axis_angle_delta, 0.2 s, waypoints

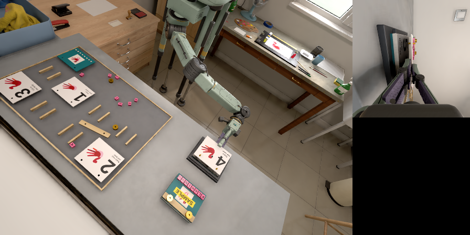R 638 616 840, 99 -3 -15, 15 0 99, 2. Base. Camera 1180 486 1554, -58 -14 -80, -56 79 26

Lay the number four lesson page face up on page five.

position: 0.0 0.0 -0.8; rotation: -0.17 0.92 0.36 0.3; gripper: 0.0
